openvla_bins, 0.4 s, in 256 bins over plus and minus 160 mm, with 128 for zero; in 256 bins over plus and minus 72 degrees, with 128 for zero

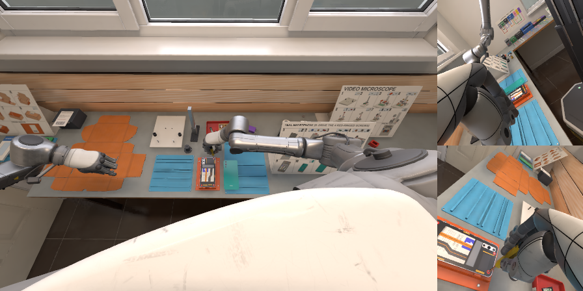R -29 30 808, 1 50 87, -98 -14 9, 4, tips 17 42 133, 25 62 135, 7 62 134, -11 36 73. L -410 107 624, 30 47 83, -95 15 26, 0, tips 23 -48 87, 19 -50 134, 6 -47 80, -11 -44 71. Base. Head -18 60. Camera 835, 0 -50 -87

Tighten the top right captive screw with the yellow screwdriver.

129 128 128 128 88 58 0 128 128 128 128 128 128 128 128 128 128 128 128 128 128 128 128 128 128 0 128 128 128 128 128 128 128 128 128 128 128 128 128 128 128 128 128
